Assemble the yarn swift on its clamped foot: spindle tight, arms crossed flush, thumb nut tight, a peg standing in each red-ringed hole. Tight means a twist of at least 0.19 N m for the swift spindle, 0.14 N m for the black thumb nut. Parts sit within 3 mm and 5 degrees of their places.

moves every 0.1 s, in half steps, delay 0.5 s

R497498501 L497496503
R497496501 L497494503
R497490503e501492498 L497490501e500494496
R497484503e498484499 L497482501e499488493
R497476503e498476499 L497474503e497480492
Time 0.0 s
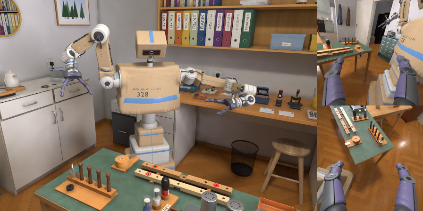C519 R395587549532573440416493446126t500426646i500574647e420513594 L581611571404507471471478593126t500575646i500426647e627597647

R499470502e501470498 L497468503e499472493
R499460502e501462498 L497458501e499464493
R497456501e500460500 L497454503e497460492
R497448503e501458503 L497446503e499458493
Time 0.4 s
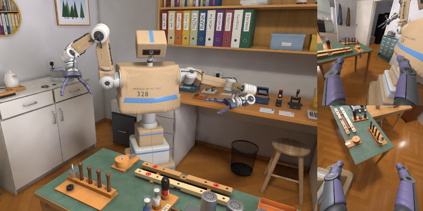C519 R395585549532573440416493446126t500426646i500574647e420511594 L582609571404507471471478593126t500575646i500426647e627596646

R497446503e502458505 L497444503e498458495
R497452501e501458503 L497450503e498458495
R497454501e500458500 L497454501e498458495
R499456502e501460498 L496454500e499458493
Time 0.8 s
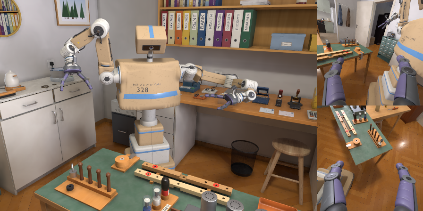C519 R395577549532573440416493446126t500426646i500574647e420503595 L582601571404507471471478593126t500575646i500426647e626589645

R499458502e500460500 L495456502e498460495
R497460501e498460499 L497458503e498460495
R497458501e499460497 L497458503e498460495
R497460503e499460497 L497458501e498458495
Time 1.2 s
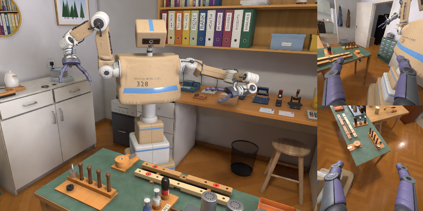C519 R395566549532573440416493446126t500426646i500574647e420494596 L582590571404507471470478593126t500575646i500426647e626580645

R497456503e500460500 L497454501e498458495
R497458501e501460498 L497456503e498460495
R497460501e499460497 L497458503e498460495
R497458501e501460498 L497456501e498458495
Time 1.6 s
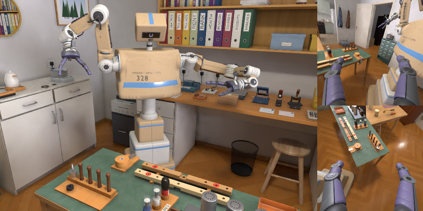C519 R395559549532573440416493446126t500426646i500574647e421487596 L581583571404507471471478593126t500575646i500426647e626573644

R497458501e501460498 L497456501e500460496
R498458504e501460498 L497456503e500460496
R498460504e499460497 L495458502e498460495
R497456501e501458498 L495454502e498458495
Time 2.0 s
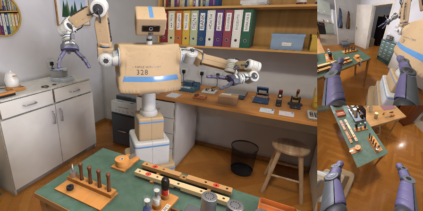C519 R395550549532573440416493446126t500426646i500574647e420478596 L582574571404507471471478593126t500575646i500426647e626564643

R497456501e499458497 L497456503e500458496
R497454501e501458498 L497454503e500458496
R497454503e500458500 L497452503e500458496
R497458503e499460497 L497456503e500458496
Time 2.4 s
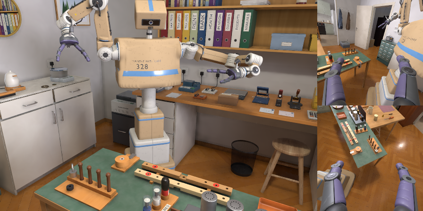C519 R395540549532573440416493446126t500426646i500574647e420467596 L582564571404507471471478593126t500575646i500426647e625553643

R497460501e499460497 L497458503e500460496
R497458501e501458498 L497456501e498458495
R497456503e501460498 L497456501e498460495
R497458503e501460498 L495456502e500460496
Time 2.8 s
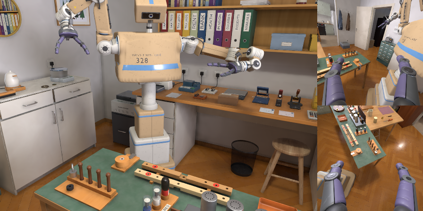C519 R395531548532573440416493446126t500426646i500574647e420460596 L581556571404507471471478593126t500575646i500426647e625547642

R497458501e501460498 L495456502e500460496
R497458501e501460498 L497456503e498460495
R497458503e501460498 L497456503e498460495
R497458503e500460496 L497456503e498460495
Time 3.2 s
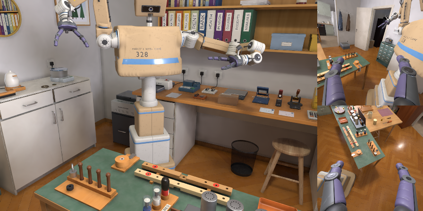C519 R395522549532573440416493446126t500426646i500574647e420449596 L582546570404507471471478593126t500575646i500426647e625535642

R497460503e500460496 L497458503e498462495
R497462501e500460496 L495460502e498462495
R499468502e499460493 L495466502e498462495
R497474503e499468493 L497474503e500468496
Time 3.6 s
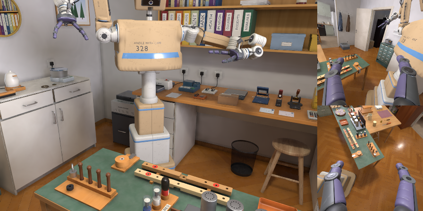C519 R395514548532573440416493446126t500426646i500574647e420443596 L582538570404507471471478593126t500575646i500426647e625529642

R497482503e498480495 L497482503e499478497
L497488503
hold
hold
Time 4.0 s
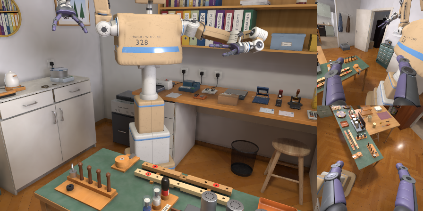C519 R395505548532573440416493446126t500426646i500574647e420431596 L581529570404507471471478593126t500575646i500426647e624519641

hold
hold
hold
B504500503
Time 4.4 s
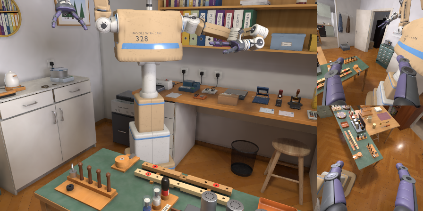C519 R395503548532573440416493446126t500426646i500574647e420429595 L582527571404507471471478593126t500575646i500426647e624516641

B511501508
B518501512
B524501517
B531502521
B535502525
B539502527
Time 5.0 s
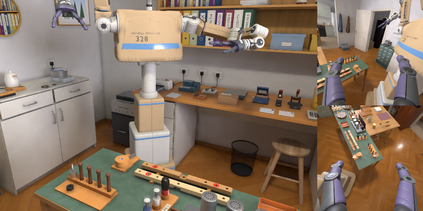C519 R396503547532573440416493446126t500426646i500574647e421429592 L582527571405507471470478593126t500575646i500426647e625516640

B542503530
B544504531
R498496504 B545503532
B544503531
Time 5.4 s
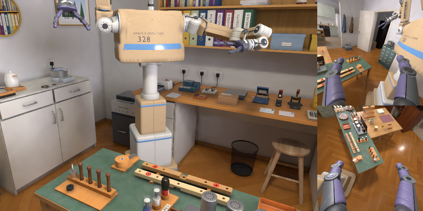C519 R405503531536573442419493441126t500426646i500574647e428429577 L590527565406507466465478591126t500575646i500426647e629516637

B542503529
B539503527
B535502524
B530502521
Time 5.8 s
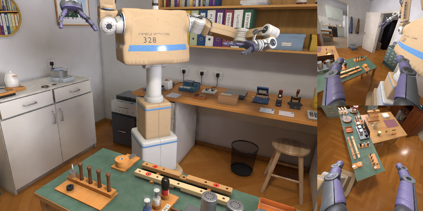C519 R422503507541573445425493434126t500426646i500574647e441429554 L603527557410507457457478588126t500575646i500426647e635516632

B523501516
B516501512
B510501507
hold
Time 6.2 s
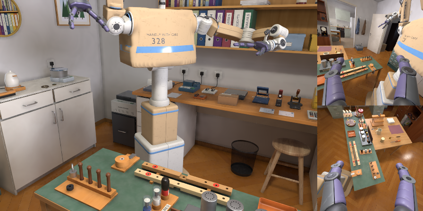C519 R440503485545573449431493428126t500426646i500574647e454429535 L616527551414507450450478583126t500575646i500426647e641516629

hold
hold
hold
hold
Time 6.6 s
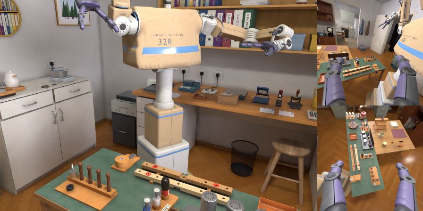C519 R450503475547573451434493425126t500426646i500574647e460429527 L623527548416507446446478581126t500575646i500426647e644516628

hold
hold
hold
hold
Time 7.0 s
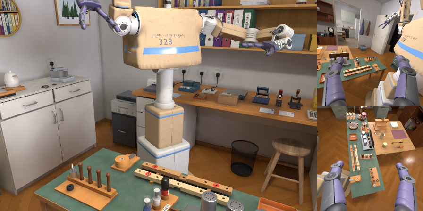C519 R450503475548573451434493425126t500426646i500574647e461429527 L623527549416507446446478581126t500575646i500426647e644516628

R496500500
R492508493503500503500
R489518485505498509500
R484528476507496516500
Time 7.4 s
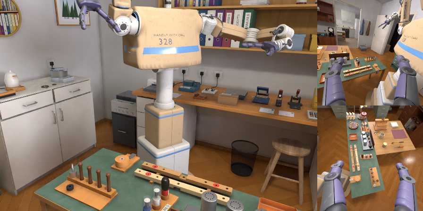C519 R450503475547573451434493425126t500426646i500574647e461429527 L623527548416507446446478581126t500575646i500426647e644516628

R476540469507496520500e521526444
R472552463510494523500e522536431
R470564457513492527500e524546421
R468576452512490529500e525558417
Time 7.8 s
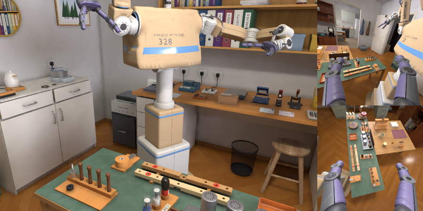C519 R449504474546575453435493425126t500426646i500574647e461430524 L623527548416507446446478581126t500575646i500426647e644516628

R465590449513486531500e526572411
R464602451513482531500e523586412
R463616454513480531500e520600415
R462628461512478529500e516614420
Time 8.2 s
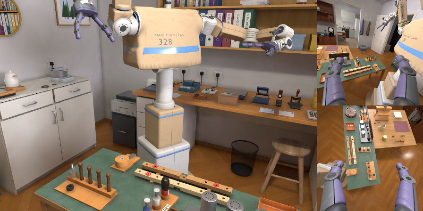C519 R446513468537583459439489422126t500426646i500574647e464434514 L623527548416507446446478581126t500575646i500426647e644516628

R461638469513476527500e510624428
R460648481512474522500e503630441
R461648495512474518500e495632455
R460646507511476515500e491634468
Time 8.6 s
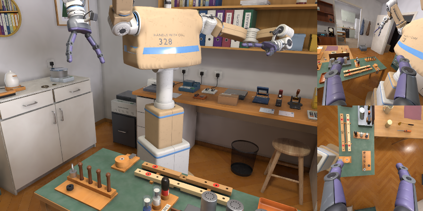C519 R439532457521593471451485414126t500426646i500574647e469449496 L623527548416507446446478581126t500575646i500426647e644516628

R460642523509478510500e483628482 Le500500494
R460640535508478507500e477624493
R459626542508480506500e472614504
R461612547507482503500e474598511
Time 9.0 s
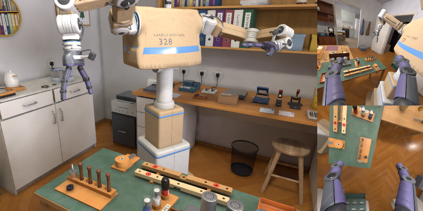C519 R429566450506599486472488405126t500426646i500574647e469482478 L623527548416507446446478581126t500575646i500426647e644516628

R464598550506486502500e468590515
R468580547504488502500
R472562542502492501500
R476548538503494499500
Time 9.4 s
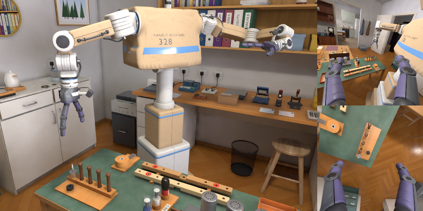C519 R421597455500600494490494401126t500426646i500574647e464508476 L623527548416507446446478581126t500575646i500426647e644516628

R482532527503494499500
R489518517
hold
hold
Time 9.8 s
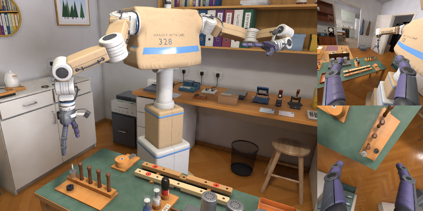C519 R413618465499600499500499400126t500426646i500574647e457525479 L623527548416507446446478581126t500575646i500426647e644516628

hold
hold
R498498504
R498496504
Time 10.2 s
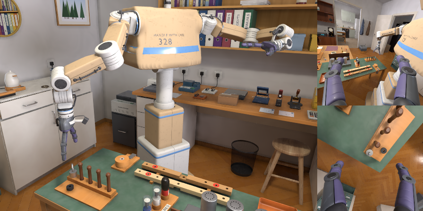C519 R410624470500600500503500400126t500426646i500574647e454529481 L623527548416507446446478581126t500575646i500426647e644516628

hold
hold
hold
R499510502t500509500i500491500
R499524502t500512500i500488500
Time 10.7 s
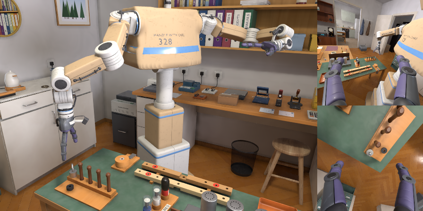C519 R410624470500600500503500400126t500426646i500574647e455529481 L623527548416507446446478581126t500575646i500426647e644516628

R497534503t500511500i500489500e496532516
R497536501498500499500t500508499i500490499e498538521
R499528502t500506500i500489500
R499518502t500506500i500489500
R499510502t500506500i500489500
